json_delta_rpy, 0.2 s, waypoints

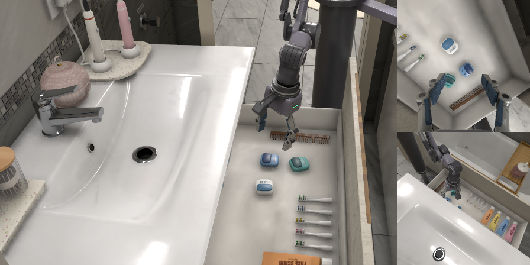R 471 251 121, 11 -11 -99, 15 -98 13, 78. Camera 1051 926 875, -37 -68 -64, -84 54 -9

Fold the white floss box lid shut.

{"arm": {"position": {"x": -14.9, "y": -11.6, "z": 12.0}, "rotation": {"roll": 0.1, "pitch": 0.1, "yaw": 0.0}, "grip": 1.00}}
